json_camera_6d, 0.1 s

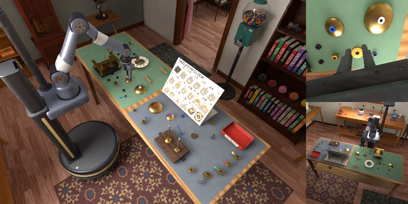R -188 -208 1442, 0 65 76, 74 51 -44, 25. Base. Camera 1099, -1 -64 -77
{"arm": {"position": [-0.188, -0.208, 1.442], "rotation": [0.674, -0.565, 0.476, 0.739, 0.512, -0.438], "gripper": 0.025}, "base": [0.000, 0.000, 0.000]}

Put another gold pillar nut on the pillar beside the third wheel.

{"arm": {"position": [-0.208, -0.242, 1.465], "rotation": [0.543, -0.641, 0.542, 0.840, 0.411, -0.355], "gripper": 0.017}, "base": [0.000, 0.000, 0.000]}
